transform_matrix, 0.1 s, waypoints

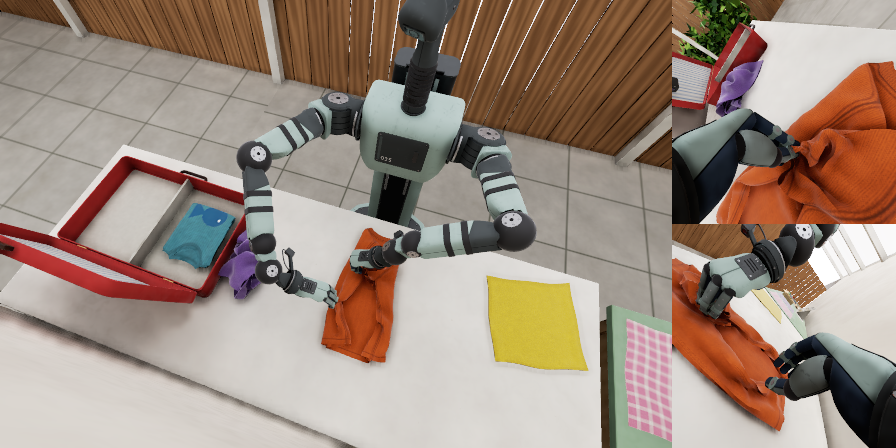R 547 -78 99, -2 35 -94, -4 94 35, 16, tips 13 25 105, 18 53 105, 3 54 105, -11 54 102. L 398 -19 42, -1 7 -100, -5 100 7, 0, tips 13 -34 105, 21 -38 104, 3 -39 106, -11 -38 102. Base. Camera 826 46 1082, -46 -16 -87, -33 94 0
right matrix: -0.999 -0.044 -0.017 0.547 -0.047 0.936 0.348 -0.078 0.001 0.349 -0.937 0.099; gripper: 0.016; thumb: 0.013 0.025 0.105; index: 0.018 0.053 0.105; middle: 0.003 0.054 0.105; ring: -0.011 0.054 0.102
left matrix: -0.999 -0.046 -0.005 0.398 -0.046 0.996 0.071 -0.019 0.002 0.071 -0.997 0.042; gripper: 0.000; thumb: 0.013 -0.034 0.105; index: 0.021 -0.038 0.104; middle: 0.003 -0.039 0.106; ring: -0.011 -0.038 0.102
base: 0.000 0.000 0.000

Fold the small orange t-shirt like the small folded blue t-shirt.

right matrix: -0.999 -0.044 -0.017 0.547 -0.047 0.936 0.348 -0.078 0.001 0.348 -0.937 0.099; thumb: 0.013 0.025 0.104; middle: 0.004 0.054 0.105
left matrix: -0.999 -0.046 -0.009 0.398 -0.046 0.994 0.103 -0.021 0.004 0.103 -0.995 0.032; thumb: 0.014 -0.054 0.097; index: 0.016 -0.029 0.100; middle: 0.004 -0.033 0.103; ring: -0.010 -0.039 0.102
base: 0.001 0.000 -0.001
